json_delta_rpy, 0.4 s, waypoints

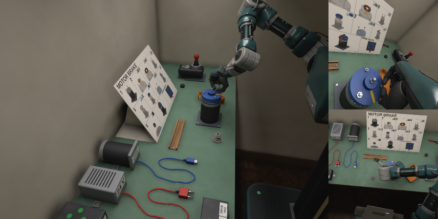R 446 -76 140, 6 -5 -100, 72 -69 7, 0, tips 15 35 106, 19 55 108, 7 44 63, -10 43 56, -22 42 51. Base. Camera 422 813 682, 24 -77 -59, -96 -26 -4

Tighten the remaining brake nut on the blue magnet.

{"arm": {"position": {"x": 0.5, "y": -0.3, "z": -3.3}, "rotation": {"roll": -0.1, "pitch": 0.0, "yaw": -13.6}, "thumb": {"thumb_x": 8.0, "thumb_y": 19.0, "thumb_z": -11.0}, "index": {"index_x": 4.0, "index_y": -16.7, "index_z": -10.9}, "middle": {"middle_x": 0.0, "middle_y": 1.0, "middle_z": 0.0}, "ring": {"ring_x": -0.2, "ring_y": 0.2, "ring_z": -0.2}, "little": {"little_x": 0.4, "little_y": 0.0, "little_z": -0.1}}, "base": {"forward": 0.1, "left": 0.0, "turn_left": 0.0}}
